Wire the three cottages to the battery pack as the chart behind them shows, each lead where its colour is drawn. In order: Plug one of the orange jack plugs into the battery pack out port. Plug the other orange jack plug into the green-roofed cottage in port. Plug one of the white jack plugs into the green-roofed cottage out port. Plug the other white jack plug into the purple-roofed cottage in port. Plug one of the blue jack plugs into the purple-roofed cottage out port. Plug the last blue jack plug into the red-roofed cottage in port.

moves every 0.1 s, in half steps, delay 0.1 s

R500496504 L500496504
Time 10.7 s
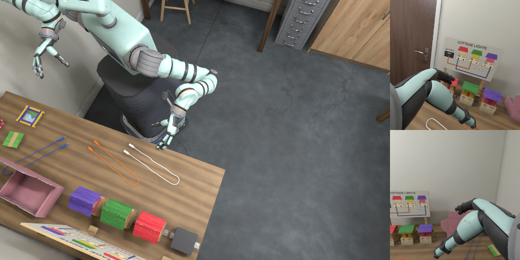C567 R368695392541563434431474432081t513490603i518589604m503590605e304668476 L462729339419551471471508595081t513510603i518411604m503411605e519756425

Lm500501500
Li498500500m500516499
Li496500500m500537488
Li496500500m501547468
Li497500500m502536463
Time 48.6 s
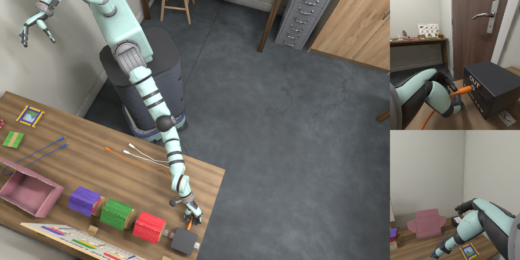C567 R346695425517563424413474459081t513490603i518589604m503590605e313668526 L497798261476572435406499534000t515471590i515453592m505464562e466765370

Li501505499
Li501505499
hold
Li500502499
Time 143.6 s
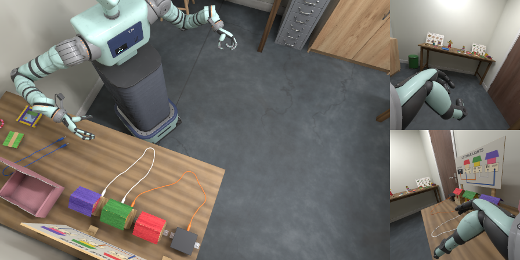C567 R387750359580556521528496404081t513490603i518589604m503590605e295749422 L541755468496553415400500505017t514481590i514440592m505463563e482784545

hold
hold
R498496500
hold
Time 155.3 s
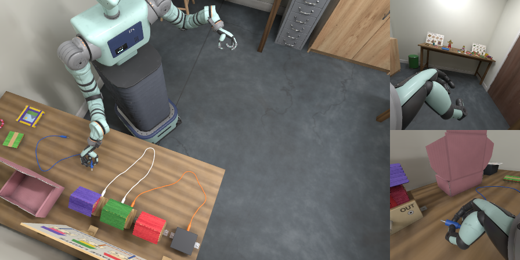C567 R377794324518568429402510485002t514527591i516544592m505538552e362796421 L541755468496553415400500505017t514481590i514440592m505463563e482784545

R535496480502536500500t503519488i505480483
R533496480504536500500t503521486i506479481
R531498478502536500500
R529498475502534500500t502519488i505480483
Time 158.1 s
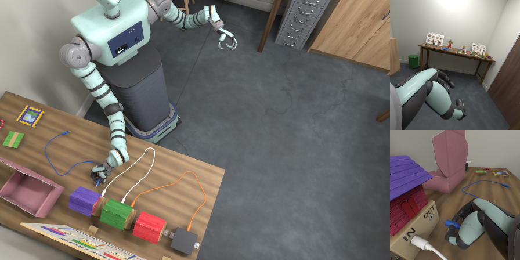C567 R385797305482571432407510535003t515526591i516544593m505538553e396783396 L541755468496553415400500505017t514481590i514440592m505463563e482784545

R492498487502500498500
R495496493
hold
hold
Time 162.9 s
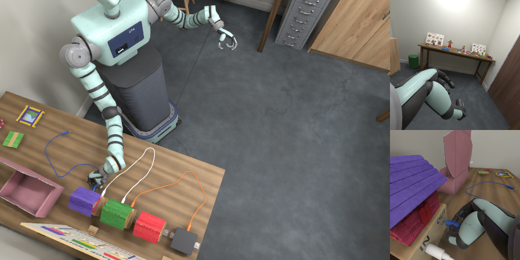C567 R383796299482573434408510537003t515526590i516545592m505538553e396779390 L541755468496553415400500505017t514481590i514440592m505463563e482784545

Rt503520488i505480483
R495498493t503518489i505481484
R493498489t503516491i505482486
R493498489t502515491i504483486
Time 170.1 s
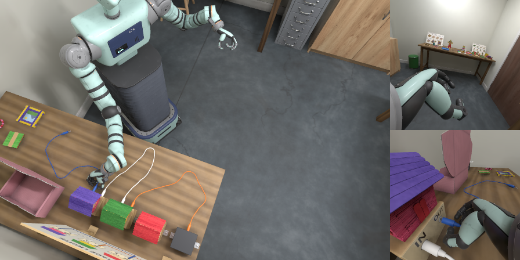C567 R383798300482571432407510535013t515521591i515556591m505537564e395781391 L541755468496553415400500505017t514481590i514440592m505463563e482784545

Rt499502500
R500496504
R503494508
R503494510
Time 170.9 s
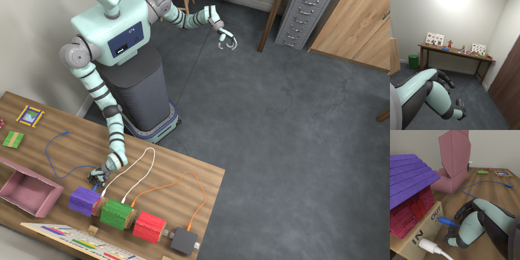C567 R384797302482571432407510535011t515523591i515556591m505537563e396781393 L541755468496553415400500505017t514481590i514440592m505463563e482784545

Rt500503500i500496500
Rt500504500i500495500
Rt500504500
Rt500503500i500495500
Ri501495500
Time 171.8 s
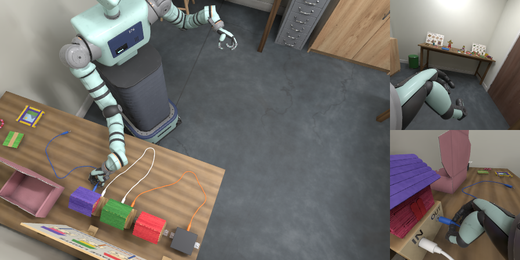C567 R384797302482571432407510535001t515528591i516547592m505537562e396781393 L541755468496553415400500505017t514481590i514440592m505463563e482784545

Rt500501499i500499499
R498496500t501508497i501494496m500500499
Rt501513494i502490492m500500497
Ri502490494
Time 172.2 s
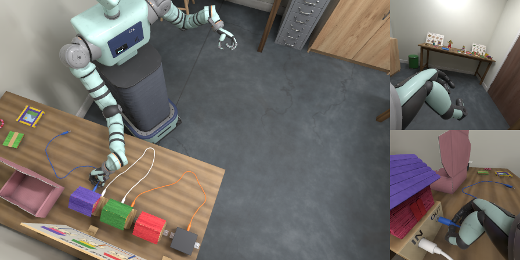C567 R384797302482571432407510535002t515526590i516545592m505536562e396781393 L541755468496553415400500505017t514481590i514440592m505463563e482784545

R496498498t501513494i502489493m500500497
R497498494t502512494i502488492m500500497
R497498492t502513494i503486490
R495496489i503485489m500500497
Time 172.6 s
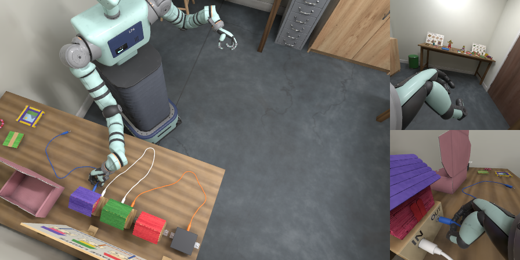C567 R384797302482571432407510535000t514530589i516545592m505537559e396781393 L541755468496553415400500505017t514481590i514440592m505463563e482784545

R494498487
R492498487t503512495m500500497
R492496485
R490496481
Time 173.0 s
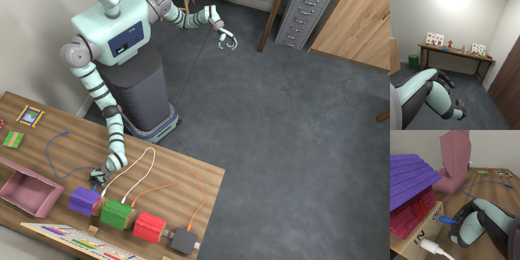C567 R384797301482571432407510535000t513531588i516544592m505537556e395781392 L542755468496553415400500505017t514481590i514440592m505463563e482784545

R491496479i503486490m500500498
hold
R492496485
R493496489
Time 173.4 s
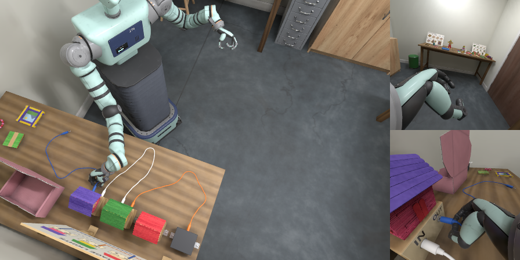C567 R384797301482571432407510535000t512532587i516544591m505538555e395780391 L542755469496553415400500505017t514481590i514440592m505463563e482784545

R495496491
R497496494
hold
hold
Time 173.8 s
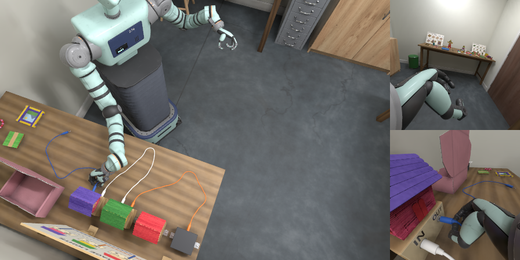C567 R384797301482571432407510535000t512532587i516544591m505538554e395781392 L541755468496553415400500505017t514481590i514440592m505463563e482784545

hold
R498492496
R498492498t504510495m500500499
Rt503505497i501494496m500500501
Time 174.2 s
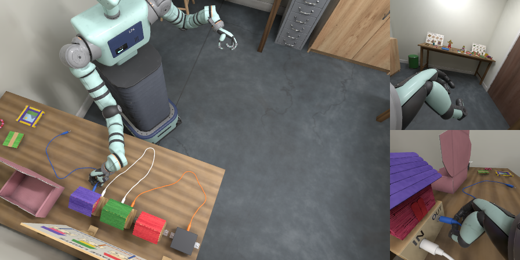C567 R384798301482571432407510535000t512534588i516542590m505537554e395781392 L541755468496553415400500505017t514481590i514440592m505463563e482784545

Rt503496502i500505500m500500504
Rt502490502i498513501m500500507
Rt502489502i497514501
Rt502491501i498512501m500500507
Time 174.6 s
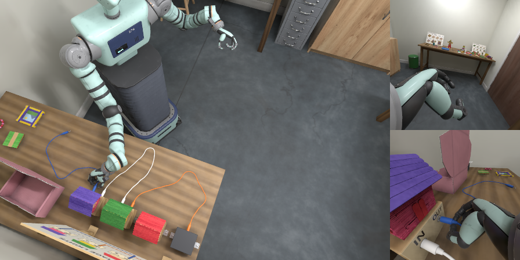C567 R384797301482571432407510535004t514527590i516550591m505537558e395781392 L541755468496553415400500505017t514481590i514440592m505463563e482784545

R498498500t501496501i499504501m500500503
Rt500499500
Rt500501500i500498500m500499500
R499498506
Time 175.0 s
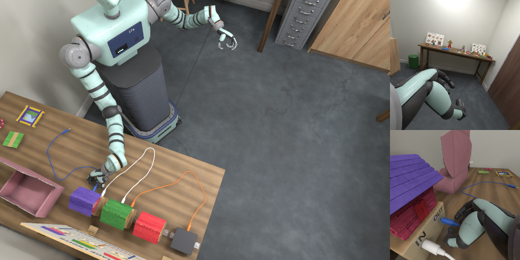C567 R384797301482571432407510535013t515522591i514557592m505537562e395781392 L541755468496553415400500505017t514481590i514440592m505463563e482784545

R501498510t500501500
hold
hold
hold
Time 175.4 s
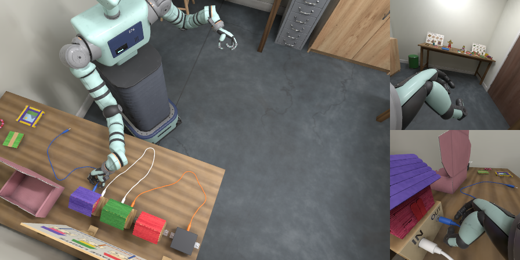C567 R384797302482571432407510535011t515523591i514556592m505536562e396781393 L541755468496553415400500505017t514481590i514440592m505463563e482784545

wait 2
R500494502
hold
R500496502
Rt500502500i500497500
R498496502t500504500i501495500
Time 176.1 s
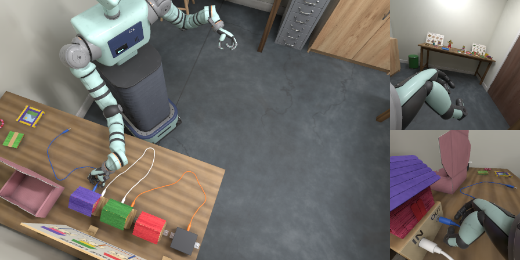C567 R384797302482571432407510535011t515523591i514556592m505536562e396781393 L541755468496553415400500505017t514481590i514440592m505463563e482784545

hold
Rt500503500i501495500
Rt500502500i500495500
Rt500502500i500495500
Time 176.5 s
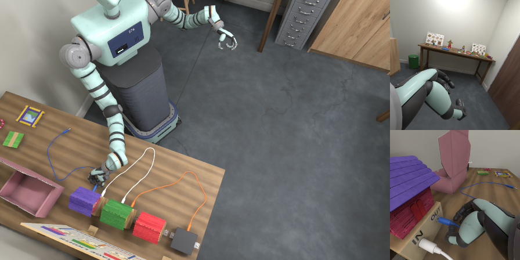C567 R384797302482571432407510535004t515527591i515550592m505536562e396781393 L541755468496553415400500505017t514481590i514440592m505463563e482784545

Rt500502500i501495500
Rt500503500i501495500
Rt500504500i500498500
Rt500500499i500499499
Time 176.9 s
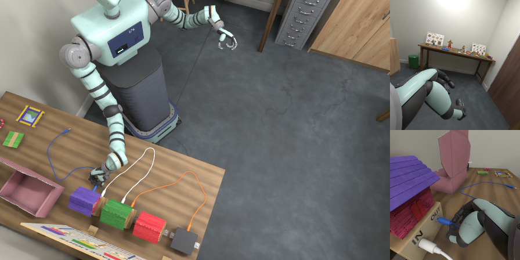C567 R384796302482571432407510535000t515529591i516545592m505536562e396781393 L541755468496553415400500505017t514481590i514440592m505463563e482784545

Rt500503497i500496497m500500499
Ri501496497m500500498
Rt500504498i501495498
Rt500505498i501495498m500500497
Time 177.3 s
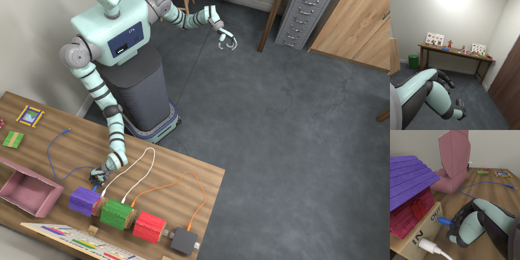C567 R384797302482571432407510535000t515529590i516545591m505536561e396781393 L541755468496553415400500505017t514481590i514440592m505463563e482784545

Ri501494498
Rt501506498i501494497m500500497
Rt501507497i501493496m500500497
Rt501508497
Rm500500497
hold
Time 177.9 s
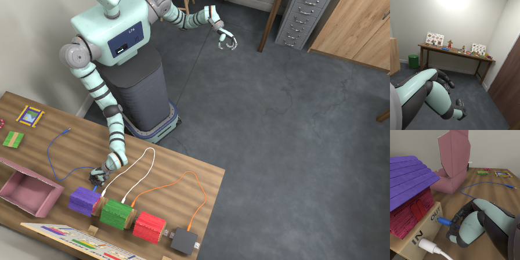C567 R384796302482571432407510535000t515530591i516544592m505536556e396781393 L541755468496553415400500505017t514481590i514440592m505463563e482784545

R496500498
R497500496m500501499
R495498493t501509496i502491495m500501499
R495498491t501511495i502490494m500501499
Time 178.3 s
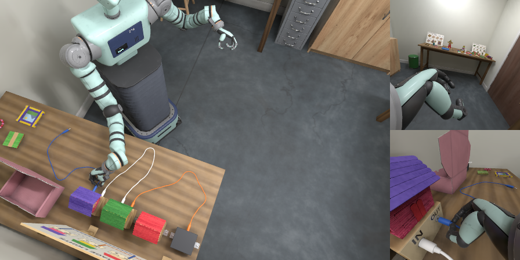C567 R384797302482571432407510535000t514530591i516544592m505537554e396781393 L541755468496553415400500505017t514481590i514440592m505463563e482784545

R493500489t502512494i503489493m500501499
R494500487t502513493i503488492
R494500485t502514492i503487491
R492502483
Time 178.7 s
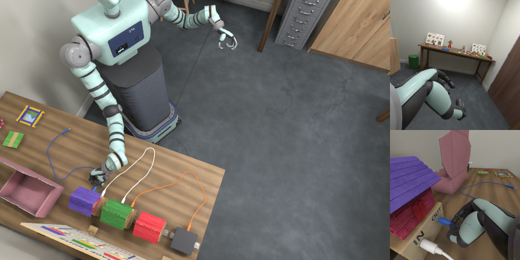C567 R384796302482571432407510535000t514530591i516544592m505538553e396781392 L542755468496553415400500505017t514481590i514440592m505463563e482784545

R492502485t502515492i503486491
R494500485t502515491i503486490
R492500483
R492502483
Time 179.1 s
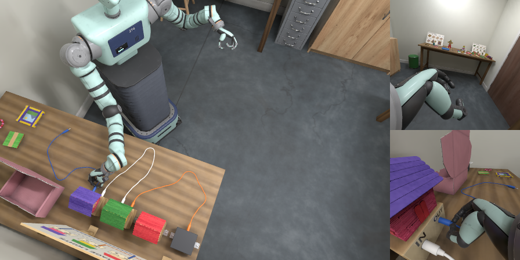C567 R384796301482571432407510535000t514530590i516545591m505538553e396780391 L542755468496553415400500505017t514481590i514440592m505463563e482784545

R492502483
hold
R494502487
R497502494
R497502496
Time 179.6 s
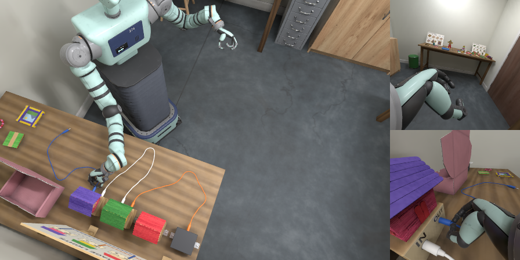C567 R384796301482571432407510535000t514530590i516545591m505538553e395780391 L541755468496553415400500505017t514481590i514440592m505463563e482784545

R498500498
R498500498
hold
hold
Rt502513493i502488493m500500501
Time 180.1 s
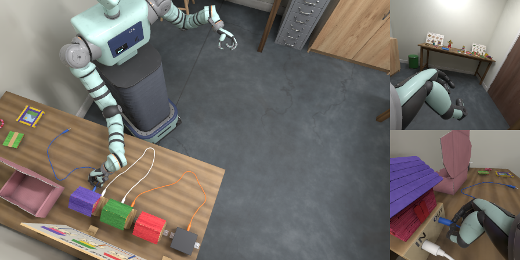C567 R384796301482571432407510535000t514530590i516545591m505538553e396780392 L541755468496553415400500505017t514481590i514440592m505463563e482784545

Rt501504497i500498497m500499504
Rt500493501i498510500m500500505
Rt500489500i498515500m500499506
Rt500487501i498516501m500500503
Rt500492500i499508500m500500504
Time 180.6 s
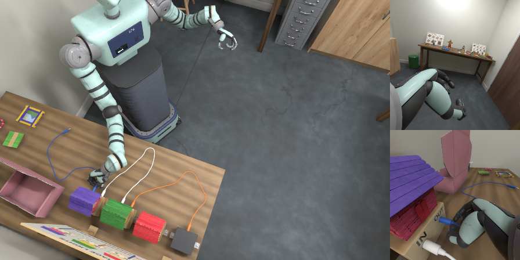C567 R384797300482571432407510535007t514526590i515553591m505537558e396780392 L541755468496553415400500505017t514481590i514440592m505463563e482784545

Rt500498500i500502500m500500503
hold
hold
hold
R499492506
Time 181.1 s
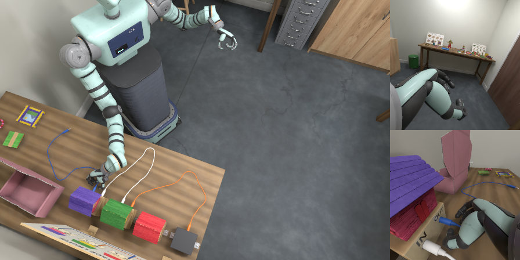C567 R384797300482571432407510535017t514519591i514560591m505537562e396780392 L541755468496553415400500505017t514481590i514440592m505463563e482784545

R500482514
R505470527
R511456540e513506522
R504450547500492500500
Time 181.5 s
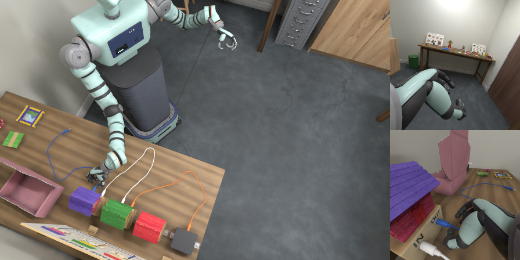C567 R384793304482571432407510535017t514519591i514560591m505537562e397781394 L541755468496553415400500505017t514481590i514440592m505463563e482784545

R486452551498482500500
R466462546498474500500
R451476536498468500500
R444486529496464500500
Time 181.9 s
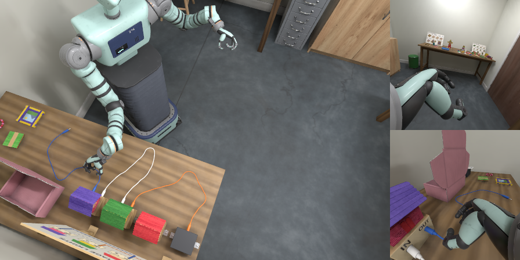C567 R383783314491571430403511523017t514519591i514560591m505537562e395787403 L541755468496553415400500505017t514481590i514440592m505463563e482784545

R443488525496464502500e419532532
R441488523498464502500e416526530
R441488523498464500500e420520531
R443486525496464500500e410514531
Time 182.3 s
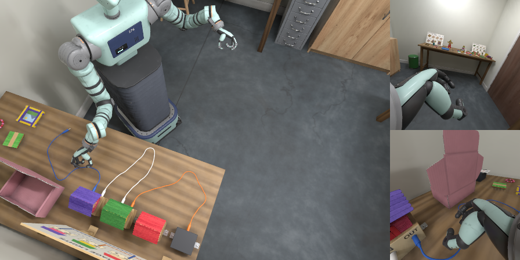C567 R371781320511569429401511495017t514519591i514560591m505537562e378794411 L541755468496553415400500505017t514481590i514440592m505463563e482784545

R443486525496464500500e385506530
R441488525498464500500e365492532
R441488523498464500500e370482539
R443488523498464500500e388476545
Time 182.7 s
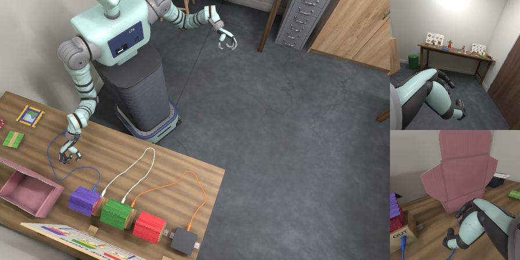C567 R359778326531568433406510467017t514519591i514560591m505537562e353795418 L541755468496553415400500505017t514481590i514440592m505463563e482784545

R445488525496464498500e397468552
R445490525496464498500
R446492526498464500500
R448494528498464500500
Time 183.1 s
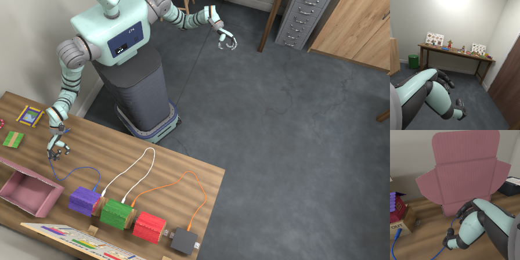C567 R348776332548566443419509442017t514519591i514560591m505537562e329788430 L541755468496553415400500505017t514481590i514440592m505463563e482784545

R450498528496464498500
R452502528496464498500
R454504531496464500500
R458506531496466500500
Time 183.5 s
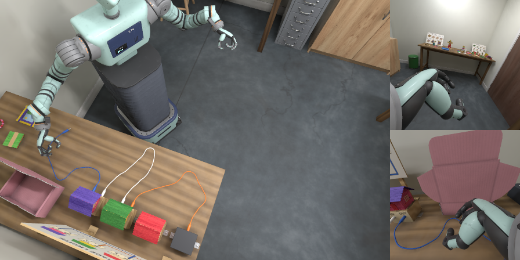C567 R338777338563566458439508421017t514519591i514560591m505537562e314776443 L541755468496553415400500505017t514481590i514440592m505463563e482784545

R462510532496466500500
R464514534496464500500e481470526
R467516536498464500500e488480517
R471520537498464500500e493486509
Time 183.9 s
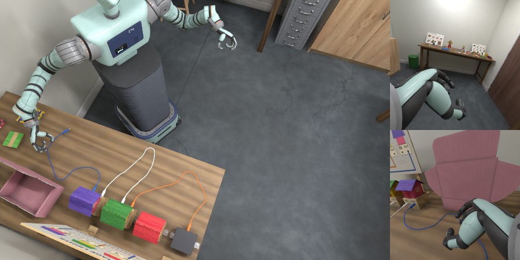C567 R330779346572565474462505407017t514519591i514560591m505537562e308767451 L541755468496553415400500505017t514481590i514440592m505463563e482784545

R477522540496462500500e496492503
R479524542496462500500e496496500
R479528540498464500500
R481528540498464500500e499502490
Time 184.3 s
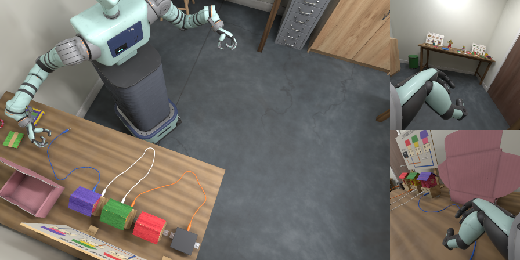C567 R324785356577564494490503401017t514519591i514560591m505537562e307765453 L541755468496553415400500505017t514481590i514440592m505463563e482784545

R483528540498464500500e500504486
R483528540498464500500
R483528536498466502500
R486520529500474502500
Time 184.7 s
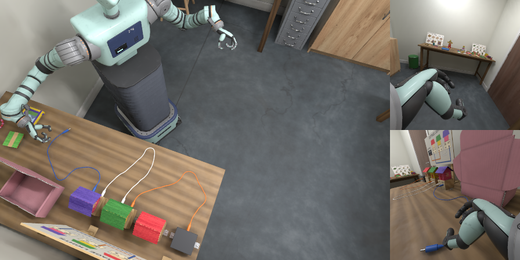C567 R320792366576564514517501401017t514519591i514560591m505537562e306766451 L541755468496553415400500505017t514481590i514440592m505463563e482784545

R492510517500484500500
R497504510500492500500
R499502506500496502500
hold
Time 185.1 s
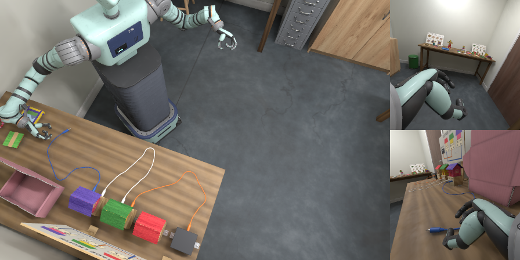C567 R318795370573564523530500405017t514519591i514560591m505537562e304764449 L541755468496553415400500505017t514481590i514440592m505463563e482784545

R500498502502498500500
hold
R500498500500500500500
hold
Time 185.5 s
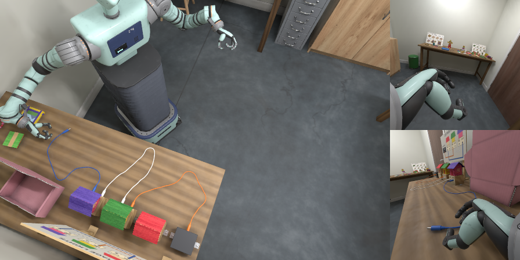C567 R318796371572564525532500405017t514519591i514560591m505537562e304764449 L541755468496553415400500505017t514481590i514440592m505463563e482784545

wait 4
R502498498
hold
hold
hold
R510502503
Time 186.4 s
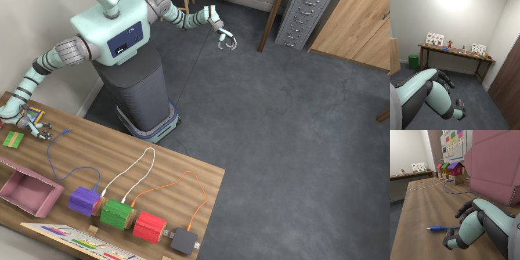C567 R318796371572564525532500405017t514519591i514560591m505537562e304764448 L541755468496553415400500505017t514481590i514440592m505463563e482784545

R522506505
R535514506
R543522509
R541522509
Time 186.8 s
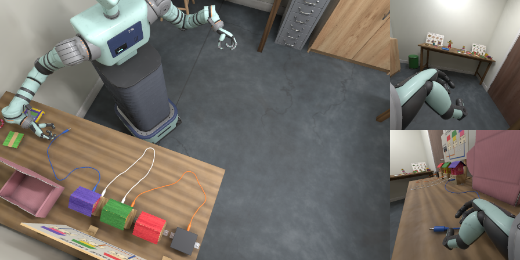C567 R323798371572565525532500405017t514519591i514560591m505537562e306766450 L541755468496553415400500505017t514481590i514440592m505463563e482784545

R534520506
R524518505
R514518504
R510516503
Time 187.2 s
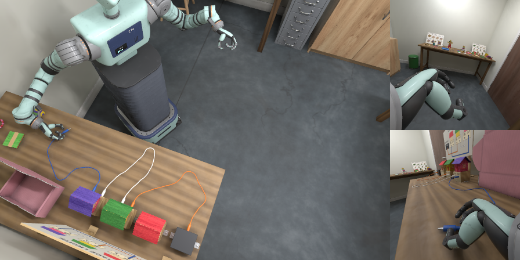C567 R330803373572565524532500405017t514519591i514560591m505537562e311770453 L541755468496553415400500505017t514481590i514440592m505463563e482784545

R508512503
R504508502500502500500
hold
Rt500505500i500495500
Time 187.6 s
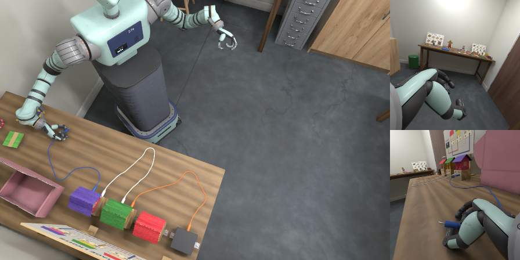C567 R332805373573565524531500405017t514519591i514560591m506537560e312772453 L541755468496553415400500505017t514481590i514440592m505463563e482784545

hold
Ri500495500
R500504502500500498500t500498499i501495500
Ri501495500e508508499
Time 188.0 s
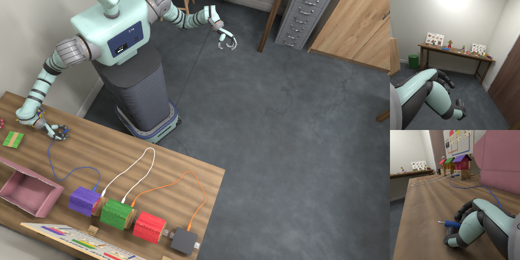C567 R332806373572565524531500405012t514522591i514555591m506537560e312772453 L541755468496553415400500505017t514481590i514440592m505463563e482784545

Ri501495500
Rt500499500i500495500
Ri500495500
Ri500495500
